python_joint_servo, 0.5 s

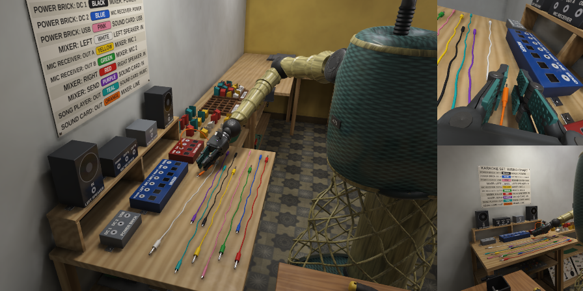R joints 23 78 120 123 -41 2 101, 612 -274 53, 65 66 -38, 71 -70 0, 18. Torso joints 671. Base. Camera 741 909 762, -14 -87 -46, -99 15 2
arm.servo_j([0.410, 1.366, 2.101, 2.142, -0.712, 0.028, 1.762])
arm.gripper.move(0.018)
torso.move(0.671)
base.move(0.000, 0.000, 0.000)

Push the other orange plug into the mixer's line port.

arm.servo_j([0.241, 1.315, 2.277, 2.087, -0.728, -0.065, 1.716])
arm.gripper.move(0.017)
